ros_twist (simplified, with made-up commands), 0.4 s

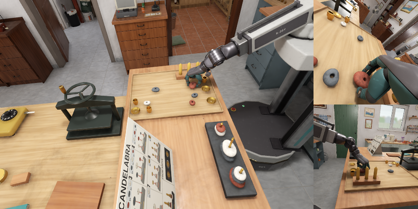R 602 163 828, 0 0 -100, 96 -29 0, 39, tips 15 18 122, 24 73 123, 6 72 123, -8 30 73, -17 31 63. Base. Camera 633 1006 1532, 17 -67 -72, -98 -15 -9

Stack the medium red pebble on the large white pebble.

twist: {linear: {x: -0.042, y: 0.127, z: 0.129}, angular: {x: 0.00, y: -0.01, z: 0.14}}
gripper: {position: 0.024}
thumb: {thumb_x: 0.000, thumb_y: 0.000, thumb_z: 0.000}
index: {index_x: 0.000, index_y: 0.000, index_z: 0.000}
middle: {middle_x: 0.000, middle_y: 0.000, middle_z: 0.000}
ring: {ring_x: 0.000, ring_y: -0.003, ring_z: -0.010}
little: {little_x: 0.001, little_y: 0.000, little_z: -0.009}
cmd_vel: {linear: {x: 0.000, y: 0.000}, angular: {z: 0.000}}
